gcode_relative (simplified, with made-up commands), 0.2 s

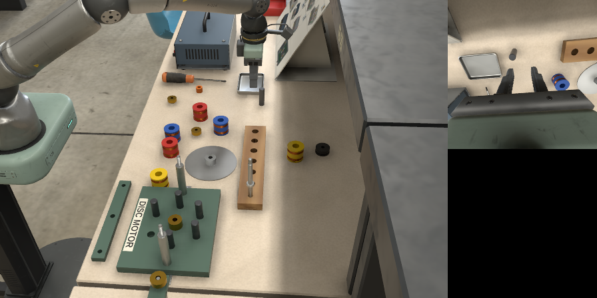R 671 196 99, 0 1 -100, 0 -100 -1, 34. Camera 726 -932 782, -10 76 -64, 99 10 -4

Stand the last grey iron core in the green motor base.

G91 G1 X15.2 Y14.8 Z-8.8 A0.0 B0.2 C0.0 S33.7
